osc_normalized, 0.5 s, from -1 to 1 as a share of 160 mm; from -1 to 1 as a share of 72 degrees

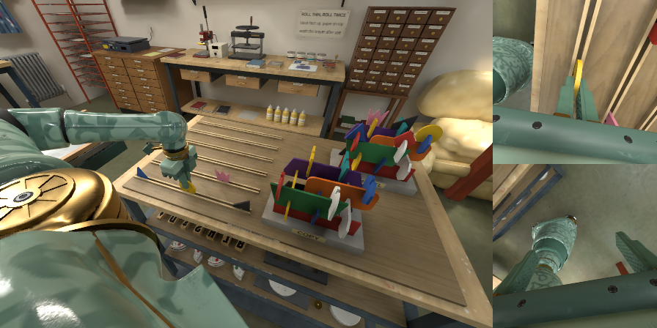R 354 -289 293, 0 0 -100, 0 -100 0, 110. L 275 505 64, 0 0 -100, 90 43 0, 5. Base. Head 46 41. Camera 119 61 520, 52 54 -66, 72 -69 0

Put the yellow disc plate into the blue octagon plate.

[0.000, 0.000, 0.000, 0.000, 0.000, 0.000, -1.00, 0.076, -0.126, 0.561, 0.000, 0.000, 0.000, 1.00, 0.000, 0.000, 0.000, 0.000, 0.000]
